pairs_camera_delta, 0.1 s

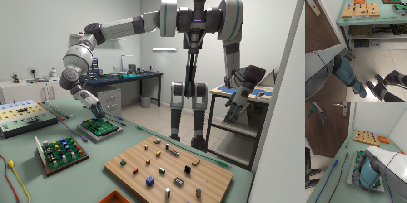R -282 86 824, 26 84 49, 67 21 -71, 1, tips 24 43 133, 28 73 135, 9 55 78. L 441 63 900, -24 70 67, 34 -59 74, 119, tips 21 14 152, 30 -130 154, 6 -130 154. Base. Camera 376, 2 -95 -31

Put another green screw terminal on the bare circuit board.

R: position x=+0 y=+4 z=+1 grip=-1 thumb thumb_x=+1 thumb_y=+10 thumb_z=-4 index index_x=+1 index_y=-10 index_z=-5 middle middle_x=+0 middle_y=+0 middle_z=+0 | L: position x=+0 y=+0 z=+0 thumb thumb_x=+0 thumb_y=+0 thumb_z=+0 index index_x=+0 index_y=+0 index_z=+0 middle middle_x=+0 middle_y=+0 middle_z=+0 | base forward=+0 left=+0 turn_left=+0.0
